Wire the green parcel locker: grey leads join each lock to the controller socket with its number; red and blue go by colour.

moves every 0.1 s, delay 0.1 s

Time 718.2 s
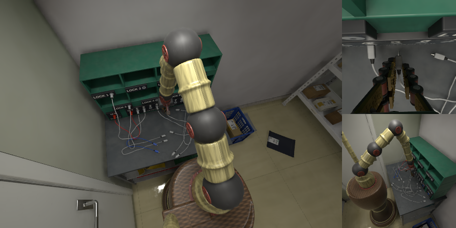C560 R494735393495598521597500525012e513571340

Re516527459
hold
hold
hold
R500498501
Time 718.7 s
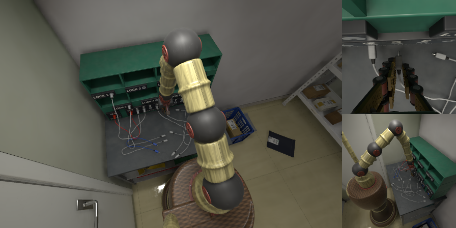C560 R494736393495598521597500525012e513571341

R499498503
R498499504501500500500
R498499504
R499498505
R500498504
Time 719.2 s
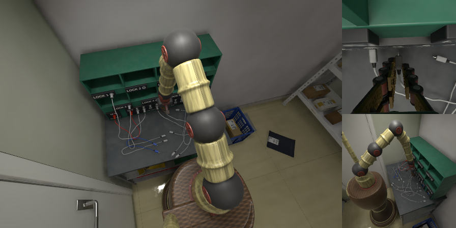C560 R493736395495597522597500525012e512572341

R500498504
R499498505
R499498506
R499497508
R499496508
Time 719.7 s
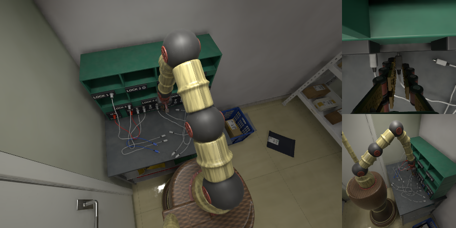C560 R492736397495598521597500525012e512573342

R498496509
R498495510
R498495510502501500500
R498495511
R498496512
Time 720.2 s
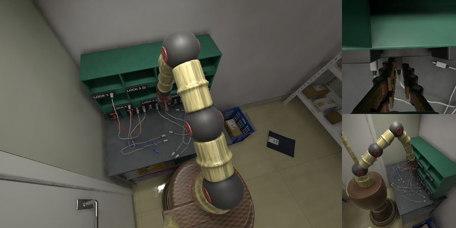C560 R492736399496598520597499525012e512574343

hold
hold
R498496510
R499496509503501502513
R499496508
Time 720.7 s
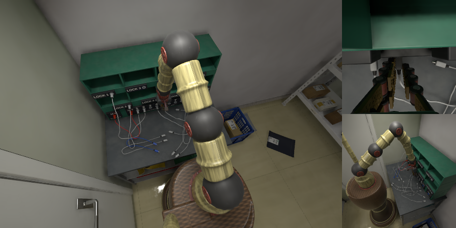C560 R491736400496598520597499525012e511574344

hold
hold
hold
hold
hold
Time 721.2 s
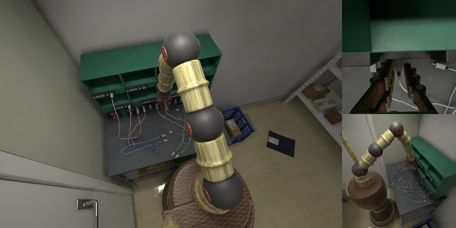C560 R492735400495598521597499525022e512574343

hold
R499496504
R500490500
R502481495
R504469488
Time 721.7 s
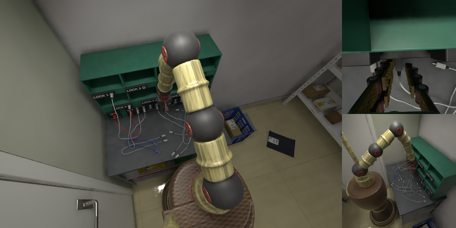C560 R492734399495598521597500524024e513571340

R506463482501500500500
R505466484
R504475489
R502487495500500499500
hold
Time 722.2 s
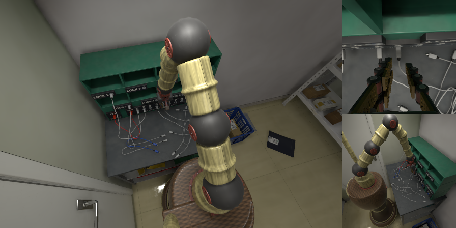C560 R493719393495597523597499524025e515559332

hold
hold
B499500500
B491500500
B475500500
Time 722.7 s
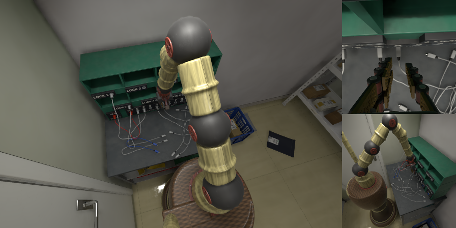C560 R493719393496597523597498524025e515559331

B460500500
B451500500
B451500500
B460500500
B476500501
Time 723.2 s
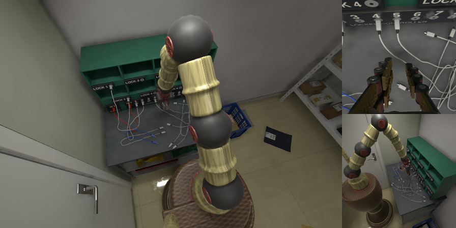C560 R493718392496597523597498525025e515558331

hold
hold
R501500502
hold
hold
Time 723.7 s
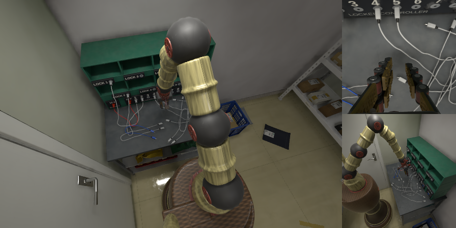C560 R493720393496597522597498524025e516559330

hold
hold
hold
hold
hold
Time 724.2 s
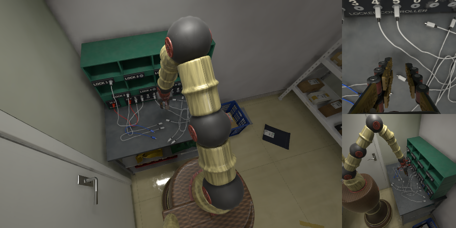C560 R493719393496597523597498525025e515559332

hold
hold
R502498499500501500500
R502498501501502501500
R503497503501503501500
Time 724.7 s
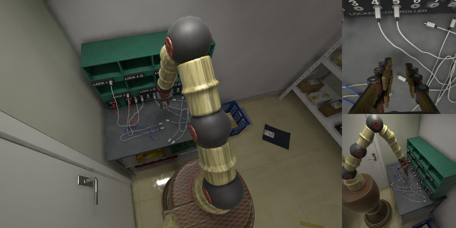C560 R493719393496597523597498524025e515559331

R504496503502504501500
R505495504502505501500
R505495503502506502500
R506494505502507503500
R506494505503508503500
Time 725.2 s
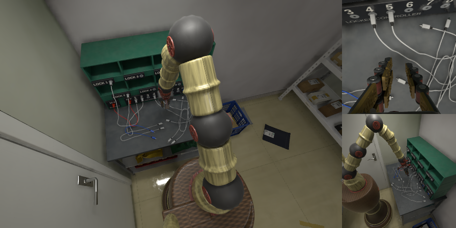C560 R495718395496597526599500516025e517558331

R506493506503509503500
R505493506503509504500
R505492506503510505500
R506493505502511505500
R506492505502511506500
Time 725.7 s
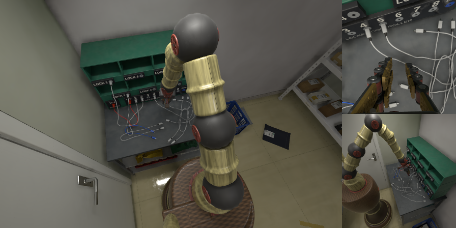C560 R498714399494595532600507499025e520557330

R505491506503512507500
R505492504502512507500
R503490505502510507500
R500488508503507508500
R496485511504503508500
